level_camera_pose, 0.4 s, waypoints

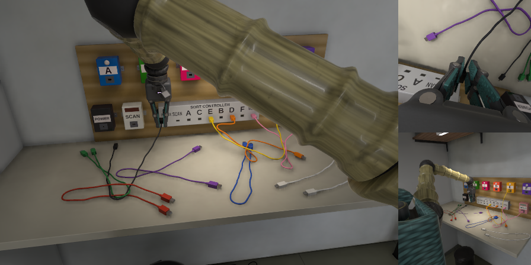R -142 399 917, -2 99 14, -99 -1 -14, 13. Base. Camera 527, -1 44 90, 100 3 0
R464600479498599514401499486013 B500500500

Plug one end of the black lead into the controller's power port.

R469606484499599514401500487000
